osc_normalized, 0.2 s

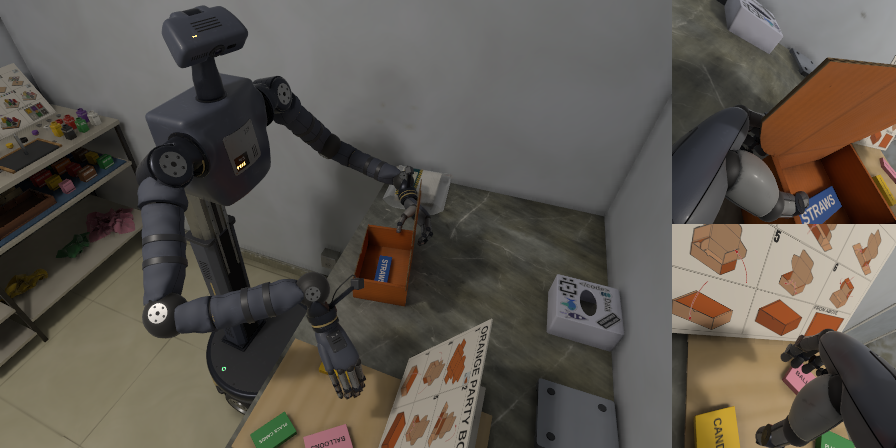R 585 -333 1010, 1 0 -100, 84 -54 0, 79, tips 15 0 125, 21 93 126, 4 94 125, -13 94 122, -27 91 108. L 563 187 985, -5 -97 -25, -99 2 14, 59, tips 16 -10 124, 21 -83 125, 4 -84 126, -13 -84 121, -28 -86 109. Base. Camera 794 -743 1875, -35 66 -67, 89 45 -3

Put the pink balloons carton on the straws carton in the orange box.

[0.046, -0.308, -0.027, 0.008, -0.002, -0.156, -0.64, 0.000, 0.000, 0.000, 0.000, 0.000, 0.000, 0.000, 0.000, 0.000, 0.000, 0.000, 0.000, 0.000, 0.000, 0.000, 0.000, 0.000, 0.000, 0.000, 0.000, 0.000, -0.14, 0.000, 0.000, 0.000, 0.000, 0.000, 0.000, 0.000, 0.000, 0.000, 0.000, 0.000, 0.000, 0.000, 0.000, 0.000, 0.000, 0.000, 0.000]
